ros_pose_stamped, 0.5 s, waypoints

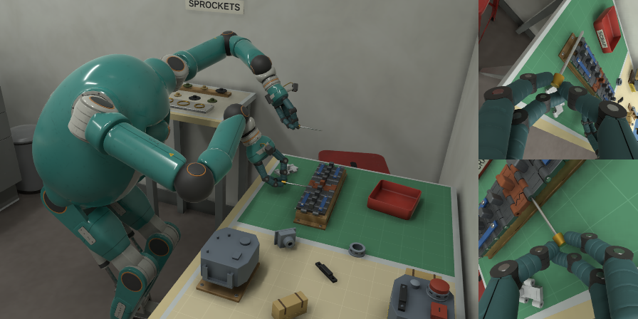R 551 -6 36, 60 6 -80, -54 -71 -46, 0, tips 0 -7 144, 12 14 146, -12 -2 143. L 545 220 122, 61 -35 -71, 36 -67 65, 0, tips 0 8 145, 12 -13 146, -12 2 144. Base. Camera 738 -1139 675, -24 86 -45, 96 28 2
right_pose: {position: {x: 0.5514, y: -0.0063, z: 0.0359}, orientation: {x: -0.879, y: 0.354, z: -0.283, w: 0.148}}
right_gripper: {position: 0.0000}
right_thumb: {thumb_x: 0.0000, thumb_y: -0.0070, thumb_z: 0.1442}
right_index: {index_x: 0.0115, index_y: 0.0144, index_z: 0.1464}
right_middle: {middle_x: -0.0115, middle_y: -0.0019, middle_z: 0.1427}
left_pose: {position: {x: 0.5447, y: 0.2199, z: 0.1221}, orientation: {x: 0.877, y: 0.290, z: 0.256, w: 0.284}}
left_gripper: {position: 0.0000}
left_thumb: {thumb_x: 0.0000, thumb_y: 0.0080, thumb_z: 0.1447}
left_index: {index_x: 0.0115, index_y: -0.0135, index_z: 0.1463}
left_middle: {middle_x: -0.0115, middle_y: 0.0022, middle_z: 0.1440}
base: {forward: 0.0000, left: 0.0000, turn_left: 0.000}

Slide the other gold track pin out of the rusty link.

right_pose: {position: {x: 0.5494, y: -0.0061, z: 0.0359}, orientation: {x: -0.880, y: 0.353, z: -0.282, w: 0.147}}
right_thumb: {thumb_x: 0.0000, thumb_y: -0.0013, thumb_z: 0.1424}
right_index: {index_x: 0.0115, index_y: 0.0074, index_z: 0.1444}
right_middle: {middle_x: -0.0115, middle_y: -0.0033, middle_z: 0.1430}
left_pose: {position: {x: 0.5447, y: 0.2199, z: 0.1223}, orientation: {x: 0.877, y: 0.290, z: 0.257, w: 0.284}}
left_thumb: {thumb_x: 0.0000, thumb_y: -0.0023, thumb_z: 0.1399}
left_index: {index_x: 0.0115, index_y: 0.0012, index_z: 0.1396}
left_middle: {middle_x: -0.0115, middle_y: 0.0068, middle_z: 0.1417}
base: {forward: 0.0001, left: 0.0000, turn_left: 0.000}
